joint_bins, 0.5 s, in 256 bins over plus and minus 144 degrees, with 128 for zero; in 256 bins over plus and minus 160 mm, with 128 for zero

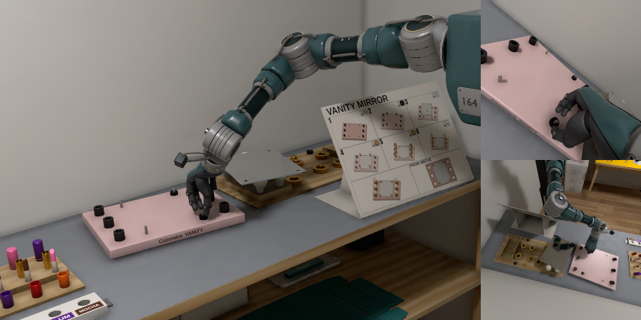R joints 63 78 -91 90 47 -77 120, 429 -557 58, 0 0 -100, -5 -100 0, 27, tips 15 26 124, 23 68 125, 6 68 125, -10 40 65, -21 39 58. Torso joints 750. Base. Camera 1158 714 677, -53 -78 -32, -81 58 -7

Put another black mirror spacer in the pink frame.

127 142 130 138 130 128 126 84 128 128 128 128 128 128 128 128 128 128 128 128 128 128 128 128 128 128 128
